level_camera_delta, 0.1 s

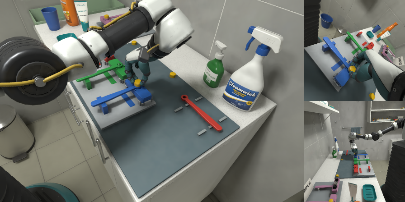R -29 398 484, 0 100 0, -82 0 57, 16, tips 15 31 124, 24 62 125, 6 63 125, -10 40 63, -21 39 57. Base. Camera 485, 3 71 70, 100 -4 0

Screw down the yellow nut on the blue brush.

R499503500500513500485t502516494i498492497m500493497r500500497l501500498 B500500500
